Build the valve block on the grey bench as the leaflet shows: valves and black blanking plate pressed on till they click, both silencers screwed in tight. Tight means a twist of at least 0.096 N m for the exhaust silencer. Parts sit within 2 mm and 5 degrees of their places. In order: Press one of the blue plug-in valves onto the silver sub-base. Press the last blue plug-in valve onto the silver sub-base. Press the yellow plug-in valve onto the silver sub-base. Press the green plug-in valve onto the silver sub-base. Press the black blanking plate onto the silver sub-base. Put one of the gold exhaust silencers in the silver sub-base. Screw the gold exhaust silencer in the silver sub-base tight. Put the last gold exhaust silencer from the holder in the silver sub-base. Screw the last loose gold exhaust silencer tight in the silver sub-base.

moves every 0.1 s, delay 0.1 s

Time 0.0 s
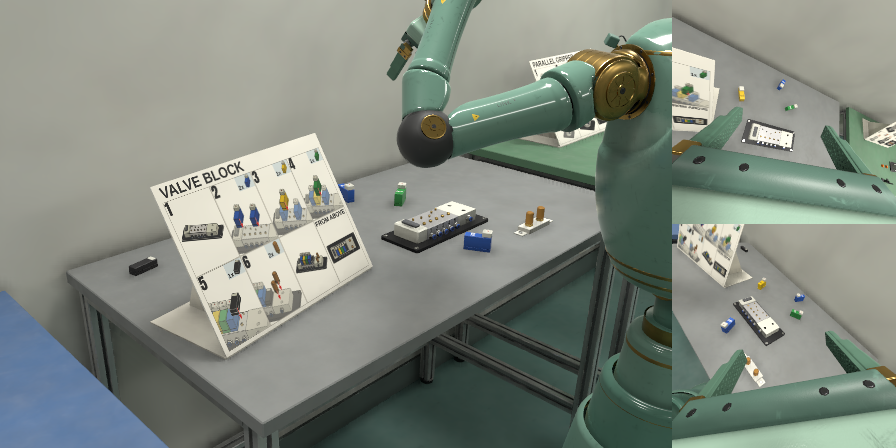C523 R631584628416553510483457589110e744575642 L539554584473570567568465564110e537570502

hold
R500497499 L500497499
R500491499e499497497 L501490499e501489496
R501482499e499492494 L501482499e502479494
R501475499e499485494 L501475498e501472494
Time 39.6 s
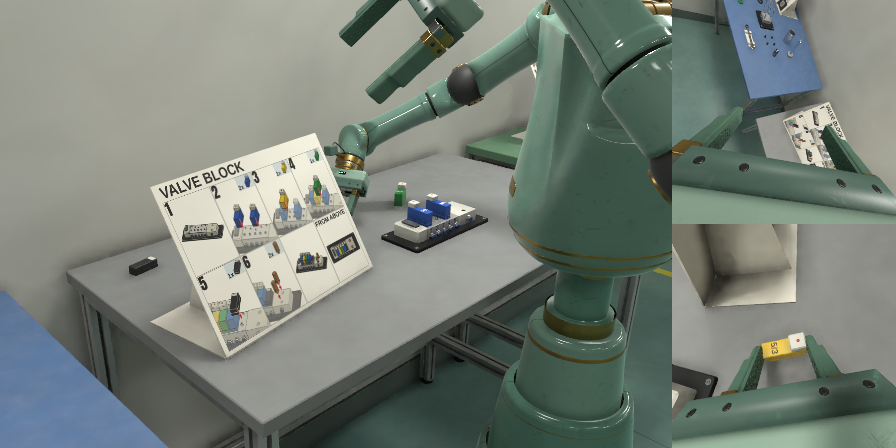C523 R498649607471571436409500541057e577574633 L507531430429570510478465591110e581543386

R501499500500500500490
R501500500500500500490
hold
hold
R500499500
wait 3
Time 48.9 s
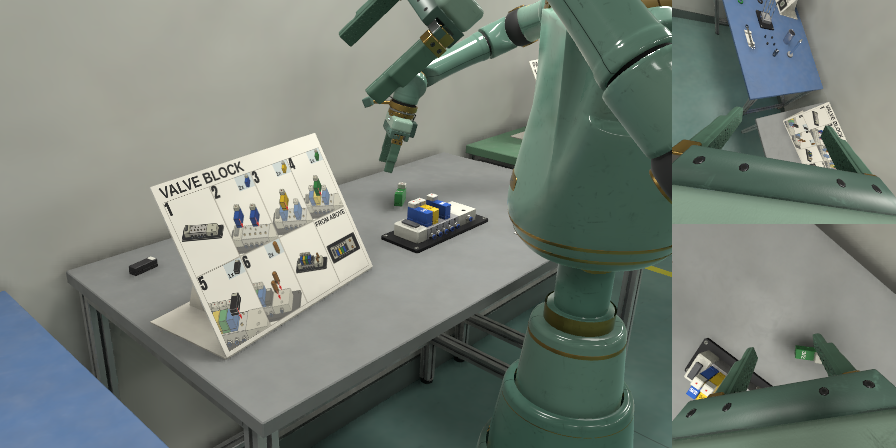C523 R533628652481598499500501600078e610545657 L507531430429570510478465591110e582543387

R525511517500515489500
R524520512499514488500
R515525507499512490500
R508525503499509493500
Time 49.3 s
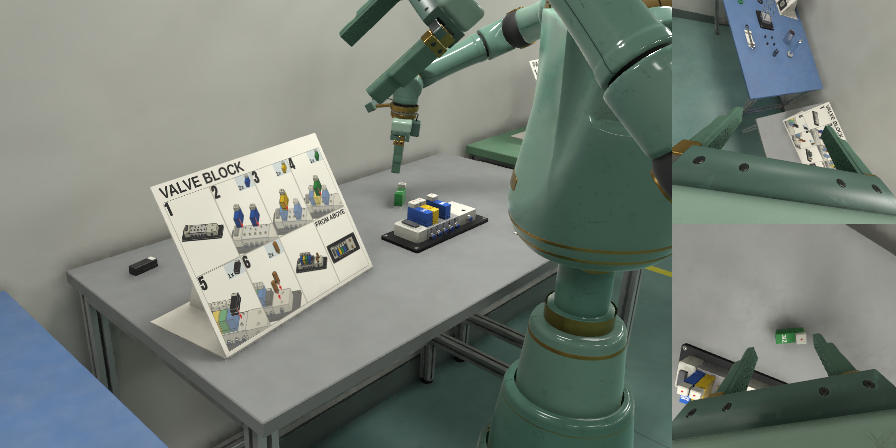C523 R542634658495600500519500598078e609548656 L508531430429570510478465591110e582543387

R504516500500505496500
hold
R500500500
hold
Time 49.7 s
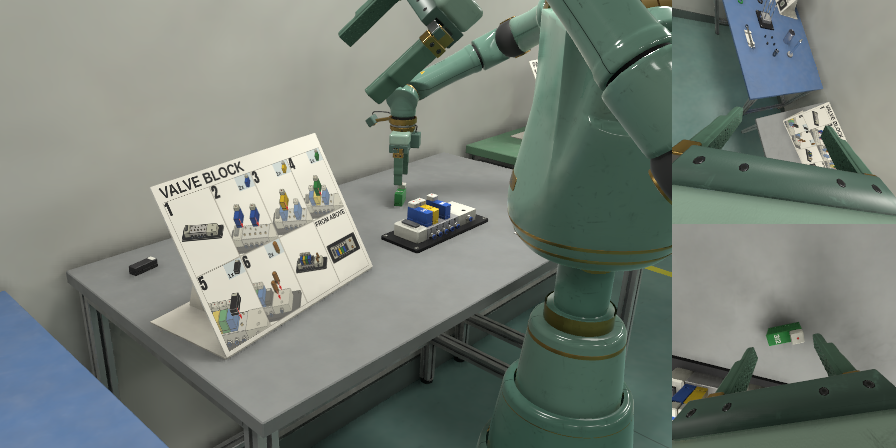C523 R543640658500600500525500597078e607551655 L507531430429570510478465591110e582543387

hold
R500514501500501501500
R501527501500501501494
R501527501
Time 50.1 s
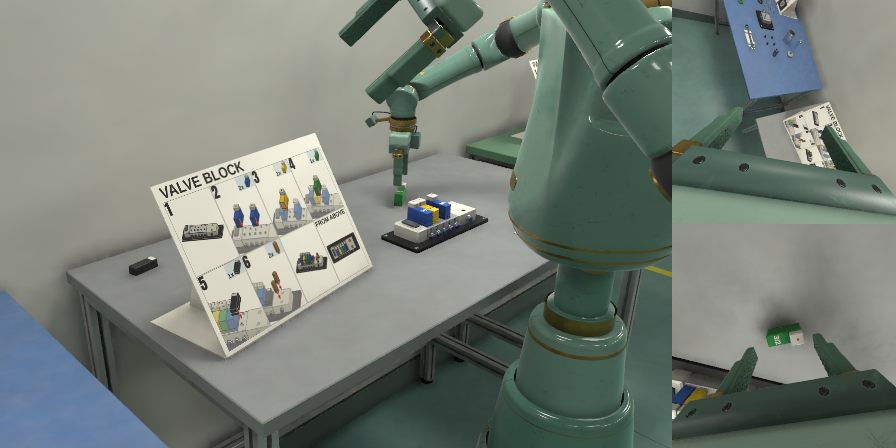C523 R543644658500600500526500597077e606554654 L507531430429570510478465591110e582543387

R500518501500500500495
R500510500
R501505500
R501502500
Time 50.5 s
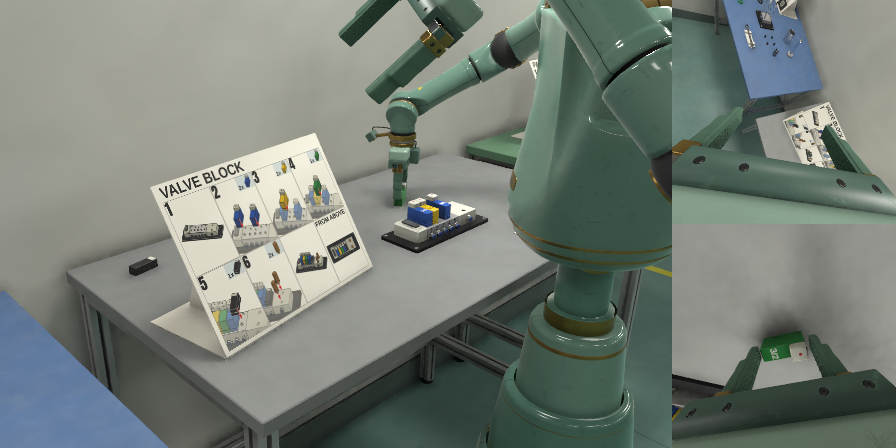C523 R543651658500600500526500597067e604557653 L507531430429570510478465591110e582543387

hold
R500500500
hold
R500500500500500500460
R500499500500500500460
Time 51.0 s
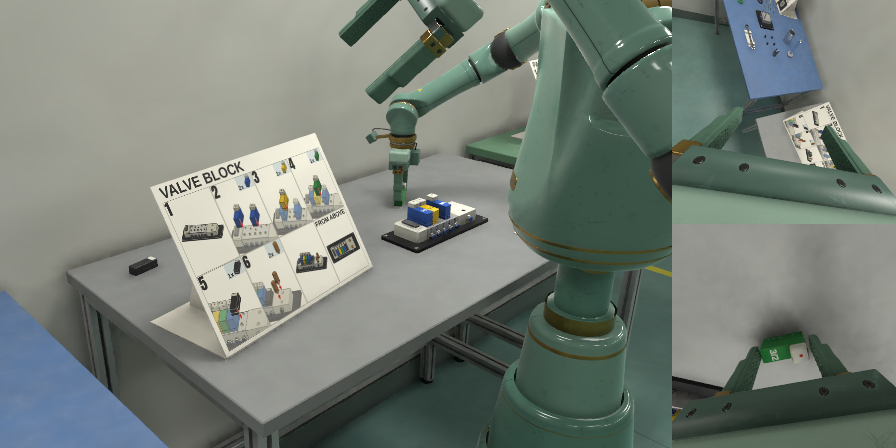C523 R543651658500600500526500597066e604557652 L507531430429570510478465591110e582543387

R500499500500500500460
R500500500500500500490
R500500500500500500490
R501499500500500500490
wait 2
